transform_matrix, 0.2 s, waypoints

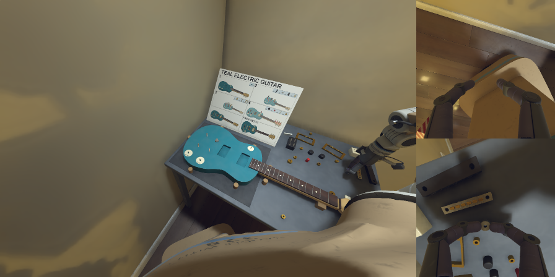R 167 -736 774, 0 0 -100, -34 94 -1, 12, tips 0 -15 129, 0 14 130. L 50 330 431, 0 0 -100, 84 -54 0, 40, tips 0 28 146, 0 -28 147. Base. Head -20 49. Camera 94 -29 1343, 62 -23 -75, -34 -94 0
right matrix: -0.940 -0.340 0.002 0.167 -0.340 0.940 -0.005 -0.736 0.000 -0.005 -1.000 0.774; gripper: 0.012; thumb: 0.000 -0.015 0.129; index: 0.000 0.014 0.130
left matrix: 0.541 0.841 0.001 0.050 0.841 -0.541 -0.001 0.330 0.000 0.001 -1.000 0.431; gripper: 0.040; thumb: 0.000 0.028 0.146; index: 0.000 -0.028 0.147
base: 0.000 0.000 0.000
head: -0.351 0.849

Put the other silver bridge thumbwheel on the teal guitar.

right matrix: -0.879 -0.477 0.003 0.180 -0.477 0.879 -0.003 -0.709 -0.001 -0.004 -1.000 0.792; gripper: 0.000; thumb: 0.000 -0.002 0.122; index: 0.000 -0.006 0.117
left matrix: 0.541 0.841 0.001 0.050 0.841 -0.541 -0.001 0.330 0.000 0.002 -1.000 0.431; index: 0.000 -0.028 0.146
